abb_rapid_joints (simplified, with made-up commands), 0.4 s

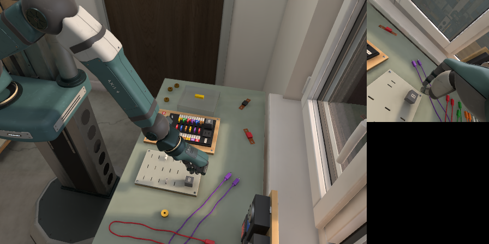R joints -90 52 102 -10 1, 46 591 795, -1 -1 -100, 2 100 -1, 0, tips 15 38 123, 17 54 126, 6 44 69. Torso joints 645. Base. Camera 510 661 1533, -66 -15 -73, -22 98 -1
MoveAbsJ [-89.9,52.2,101.9,-10.4,1.1], v10, fine, tool0;
g_MoveTo 0.0;
Set_thumb [14.5,37.7,123.4];
Set_index [17.3,53.8,125.6];
Set_middle [6.5,43.8,68.9];
Set_torso [645.3];
Set_base [0.0,0.0,0.0];

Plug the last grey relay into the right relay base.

MoveAbsJ [-89.8,55.9,104.0,-17.1,0.3], v100, fine, tool0;
g_MoveTo 27.0;
Set_thumb [14.5,17.7,124.4];
Set_index [15.3,75.8,125.7];
Set_middle [6.5,43.8,73.9];
Set_base [-0.1,0.0,0.0];
